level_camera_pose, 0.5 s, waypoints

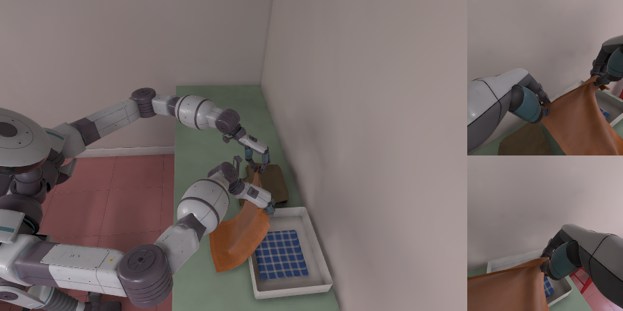R 185 989 757, 31 92 25, 83 -13 -54, 0, tips 22 52 151, 29 72 154, 6 69 153. L 165 968 943, 13 96 -26, -98 16 8, 0, tips 22 -53 151, 30 -72 155, 6 -69 154. Base. Camera 1371, 4 69 73, 100 -6 0
R546747439531592525583487446000t500500500i500500500m500500500 L541742486513596474402516508000t500500500i500500500m500500500 B500500500

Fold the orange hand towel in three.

R545748439530592526583488446001t502518493i500486495m500495498 L540742485512596474402515509000t503483493i499517493m500507497 B501500500
